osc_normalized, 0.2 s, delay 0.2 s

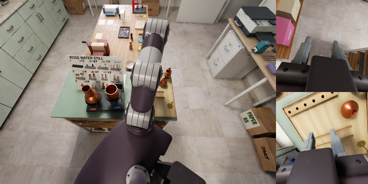R 228 -612 203, 5 -9 -99, -93 -37 -1, 38. L 354 392 245, 58 40 -71, 57 -82 1, 52. Base. Head -55 60. Camera -21 -56 877, 28 -41 -86, -82 -57 0

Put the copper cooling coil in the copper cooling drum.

[-0.158, -0.255, -0.046, 0.010, 0.006, -0.109, 0.19, 0.000, 0.000, 0.000, 0.000, 0.000, 0.000, -0.10, 0.000, 0.000, 0.000, 0.000, 0.000]
